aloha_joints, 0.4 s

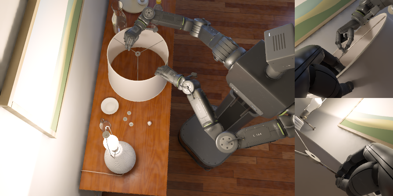R joints -35 42 65 89 123 -64 -69, 330 -598 346, 67 18 -72, 69 18 70, 0, tips 13 37 102, 19 46 104, 5 45 104, -9 36 47, -18 35 42. L joints 64 -19 -91 88 21 -37 46, 287 -384 331, 10 -53 -84, -15 83 -54, 2, tips 14 -33 103, 17 -48 105, 3 -47 104, -10 -50 102, -23 -60 91. Torso joints 933. Camera 743 23 1554, -24 -27 -93, -76 65 1
[1.109, -0.332, -1.589, 1.536, 0.374, -0.642, 0.807, 0.02, 0.014, -0.033, 0.103, 0.017, -0.048, 0.105, 0.003, -0.047, 0.104, -0.010, -0.050, 0.102, -0.023, -0.060, 0.091, -0.610, 0.738, 1.138, 1.545, 2.152, -1.119, -1.212, 0.00, 0.013, 0.037, 0.102, 0.019, 0.046, 0.104, 0.005, 0.045, 0.104, -0.009, 0.036, 0.047, -0.018, 0.035, 0.042, 0.933]

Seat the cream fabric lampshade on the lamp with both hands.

[1.092, -0.328, -1.595, 1.533, 0.353, -0.635, 0.811, 0.00, 0.015, -0.042, 0.100, 0.017, -0.043, 0.103, 0.003, -0.046, 0.104, -0.010, -0.049, 0.101, -0.024, -0.057, 0.091, -0.601, 0.732, 1.129, 1.536, 2.150, -1.122, -1.225, 0.00, 0.014, 0.045, 0.098, 0.018, 0.041, 0.102, 0.005, 0.042, 0.102, -0.009, 0.037, 0.047, -0.018, 0.034, 0.043, 0.944]
